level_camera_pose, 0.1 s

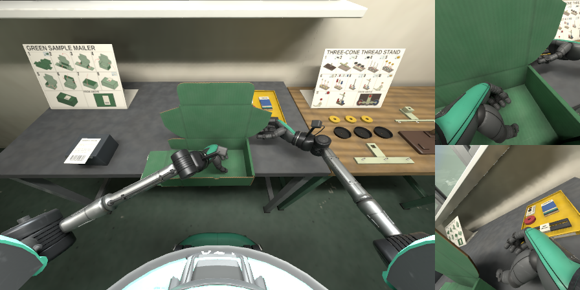R 175 451 416, -96 28 2, 1 -2 100, 44, tips 15 17 125, 21 76 126, 4 75 125, -12 76 121, -27 78 109. L 29 497 285, 53 85 -4, 0 -6 -100, 44, tips 15 -17 125, 21 -76 126, 4 -77 126, -11 -75 120, -28 -78 110. Base. Head 0 47. Camera 1306, 0 80 60, 100 0 0
R544613354404528502501498600044t500500500i500500500m500500500r500500500l500500500 L507624321553585496500494400044t500500500i500500500m500500500r500500500l500500500 B500500500 E500500

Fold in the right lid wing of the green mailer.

R544604357402520501501498600041t500501499i500499499m500499500 L507626321553584494500493400044m500500501r498498501l499500500
